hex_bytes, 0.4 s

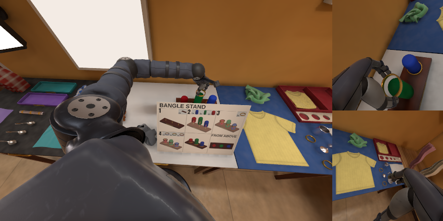R 565 252 5, 0 100 0, 71 0 71, 96, tips 15 -12 123, 21 106 124, 4 106 125, -13 107 122, -28 104 102. L 223 509 505, 0 100 0, -68 0 -73, 54, tips 15 -11 124, 24 -80 125, 7 -80 126, -10 -42 56, -22 -42 51. Base. Head 45 55. Camera 1434, 0 82 57, 100 0 0

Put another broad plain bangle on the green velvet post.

8008008008008008000008008008008008008008008008008008008008008008007FF7F587A80080080096A800800800800800800800800800800800800800800800800800800800800
